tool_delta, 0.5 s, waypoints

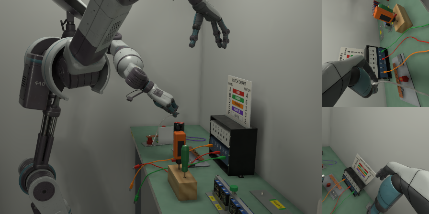R 181 14 1364, 0 100 0, 86 0 50, 119, tips 21 -14 152, 30 130 154, 6 130 155. L 63 361 1665, 46 72 52, -74 -1 67, 0, tips 13 -46 153, 25 -72 155, 9 -56 78. Base. Camera 1470, 0 19 98, 100 -2 0

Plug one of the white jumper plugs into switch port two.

R500500500500500500500 L535398456515501520500t505484495i502514495m500500500
